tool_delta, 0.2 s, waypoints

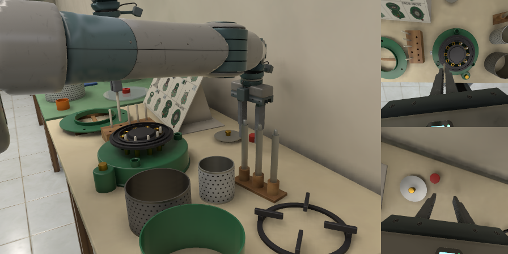R 165 429 989, 0 100 -1, 59 0 -81, 54. L -220 245 954, 0 100 1, 59 0 -81, 7. Base. Camera 1274, -2 37 93, 100 5 0

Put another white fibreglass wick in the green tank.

R500500500500500500500 L484537500499499500493 B500500500
